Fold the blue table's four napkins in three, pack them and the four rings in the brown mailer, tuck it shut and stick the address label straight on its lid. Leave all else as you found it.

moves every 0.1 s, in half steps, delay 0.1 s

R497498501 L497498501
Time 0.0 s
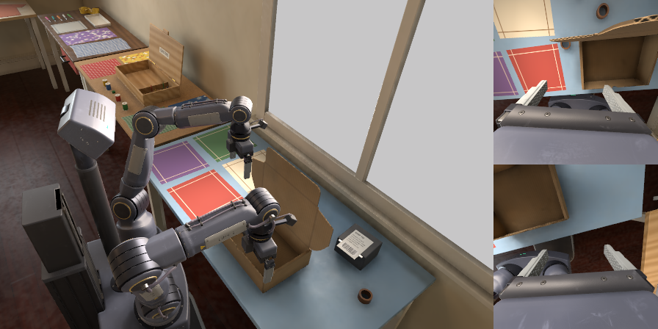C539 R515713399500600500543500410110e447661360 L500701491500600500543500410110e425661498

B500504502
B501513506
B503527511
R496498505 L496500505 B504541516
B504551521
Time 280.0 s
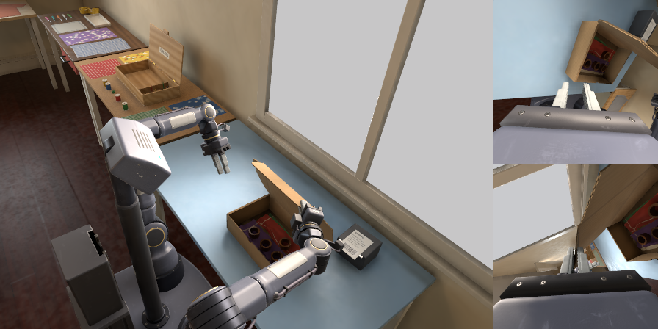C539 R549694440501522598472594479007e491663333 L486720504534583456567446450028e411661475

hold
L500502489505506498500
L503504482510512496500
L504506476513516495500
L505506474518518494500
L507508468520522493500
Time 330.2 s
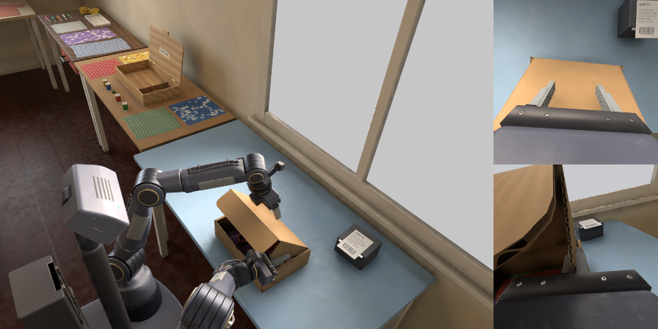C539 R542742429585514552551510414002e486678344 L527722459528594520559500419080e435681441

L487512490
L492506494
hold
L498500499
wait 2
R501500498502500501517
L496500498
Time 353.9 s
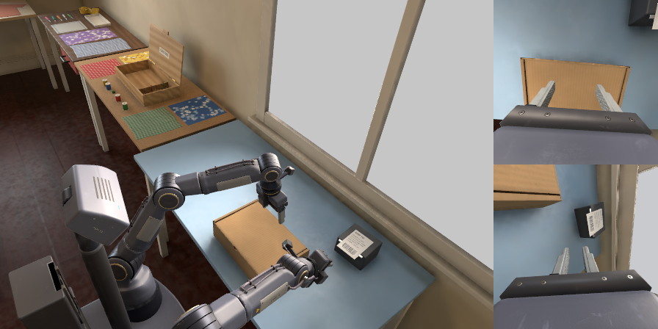C539 R571738415559563550555423531025e482679333 L531730462514599510558500419080e447688444

R515506547513488479500
R520508552515488476500
R520508550517490475500
R523510542518492473500e537508537
R525510532519496471500e539510536
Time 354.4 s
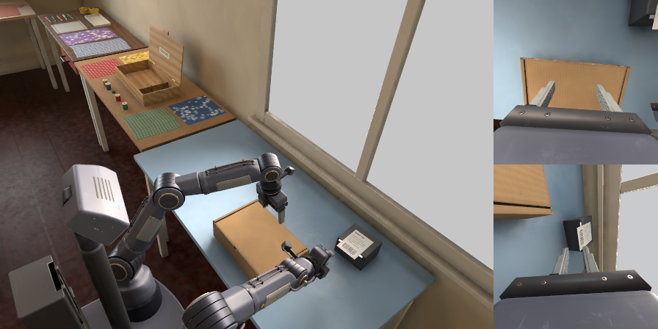C539 R577740428564543563536410525025e490680343 L531730462514599510558500419080e447688444

R526510522519500471500e541514532
R524508510515504474500e539514525
R519506501514506478500e537514520
R517504496512506481500e532514518
R511504494508506486500e523512512
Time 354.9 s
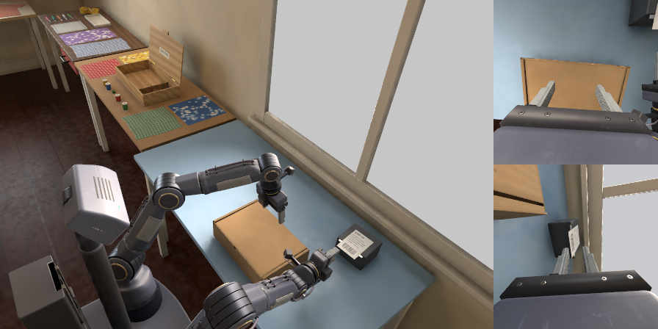C539 R583743432572520566516402512025e498683348 L531730462514599510558500419080e447688444

R506502496504504491500
R501498498
R498498499501500498500
hold
hold
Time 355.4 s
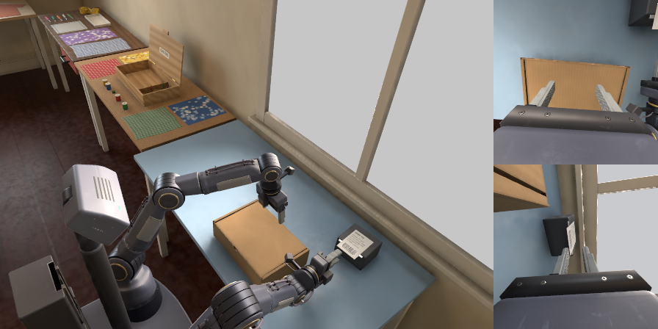C539 R585744431575512565509401508025e501684350 L531730462514599510558500419080e447688444

hold
hold
hold
R499496502
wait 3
R499502502501500498500
R503506503503500497500
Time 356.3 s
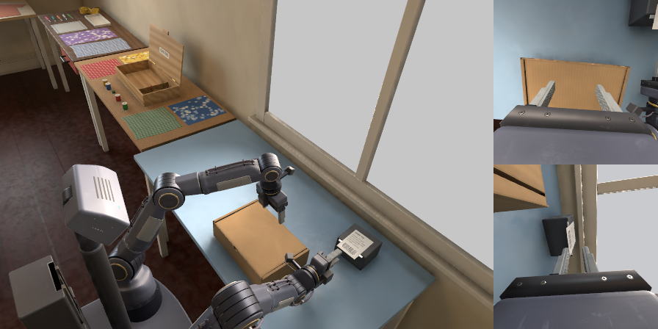C539 R585743431575512565509401508025e501684350 L531730462514599510558500419080e447688444

R506510507503500497500
R508512508504500495500
R507512509505500493500
R509514510505500493500
R511514511504500495500
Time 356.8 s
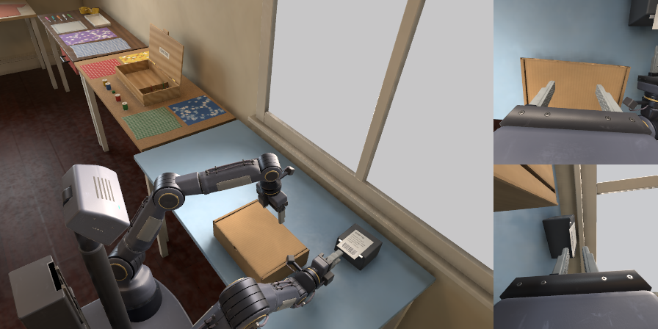C539 R587747433575507565505400504025e505687353 L531730462514599510558500419080e447688444

R512512512504500495500
R514508514504500495500
R515506515
R518504519502500496500
R522502520
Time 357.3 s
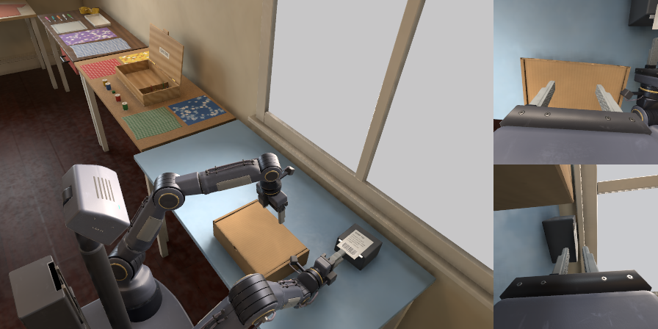C539 R591750437575502566502400501025e510690359 L531730462514599510558500419080e447688444

R522502520501500498500
R521500517
R517498516
R512498514
R506498507
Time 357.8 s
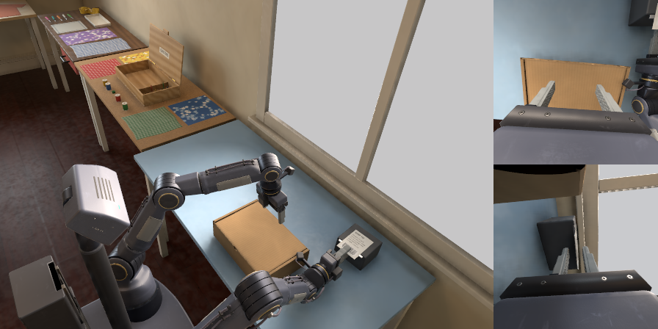C539 R597750441575501566501400501025e513694363 L531730462514599510558500419080e447688444

hold
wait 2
R498496499500500500495
hold
R497494501
hold
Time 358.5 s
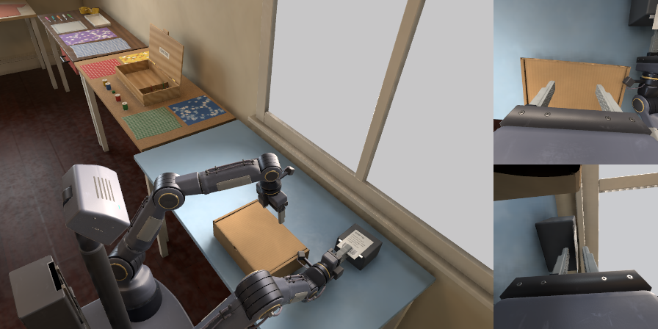C539 R598750442575501566501400501025e514694364 L531730462514599510558500419080e447688444

hold
R498498499500500500495
hold
R498498499500500500495
hold
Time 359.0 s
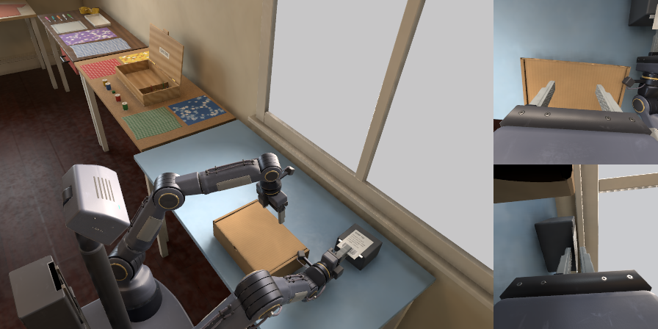C539 R597750442575501566501400501015e514694364 L531730462514599510558500419080e447688444

R498498499501500498497
hold
R498500499500500500497
hold
hold
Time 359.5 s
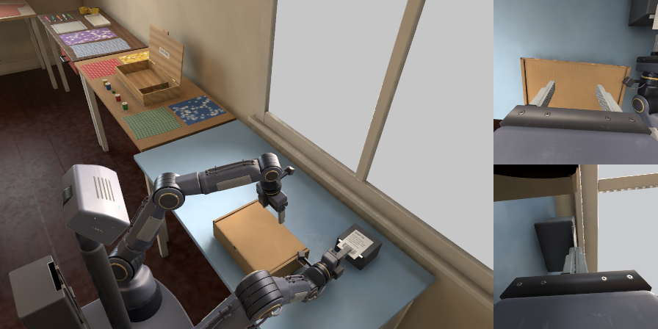C539 R597750442575501566500400501000e514694364 L531730462514599510558500419080e447688444

hold
R497498501499500502500
R497496501
R498494499497500503500
R498490499496500505500
R498488499496500505500
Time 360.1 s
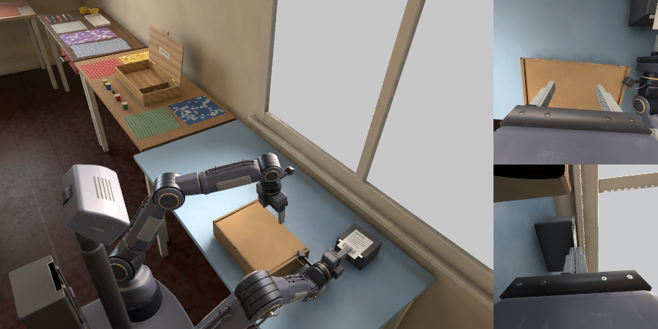C539 R597749442575502566502400502000e513693363 L531730462514599510558500419080e447688444

R497490501496500505500
R497490501496500505500
R497488501496500505500
R496486498496500505500
R496486498496500505500
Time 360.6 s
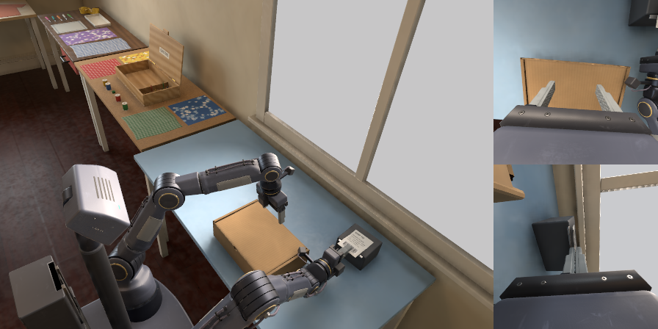C539 R598747442575508565506400505000e511691362 L531730462514599510558500419080e447688444

R496488498496500505500
R499488502497500503500
R499488502497500503500
hold
R498496499500500500500
